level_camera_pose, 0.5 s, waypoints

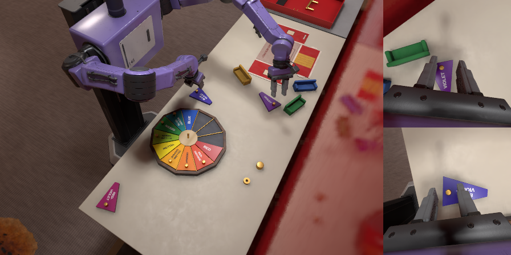R 30 954 866, 23 91 35, 84 0 -54, 38. L 392 915 776, 9 89 -45, -98 0 -20, 38. Base. Camera 1029, 0 84 54, 100 0 0
R507739467523591535584500446038 L598729444509589455402500480038 B500500500

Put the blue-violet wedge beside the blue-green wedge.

R508750466522591534584500445038
